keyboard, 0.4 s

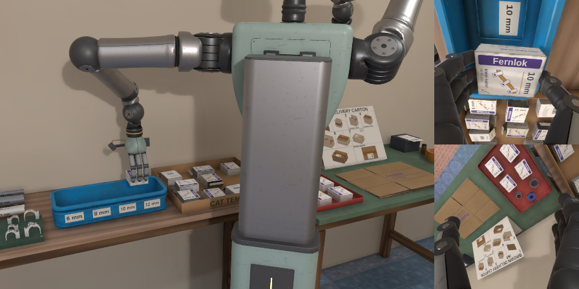R 466 195 1569, 0 100 0, -98 0 21, 126, tips 0 -75 145, 23 74 147, 0 74 147, -23 74 147. L -291 559 1402, 1 100 0, -40 0 92, 80, tips 0 52 145, 23 -45 147, 0 -46 147, -23 -46 147. Base. Camera 1488, 1 30 95, 100 -2 0

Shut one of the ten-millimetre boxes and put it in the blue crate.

R> w1 L> a6 s3 x15
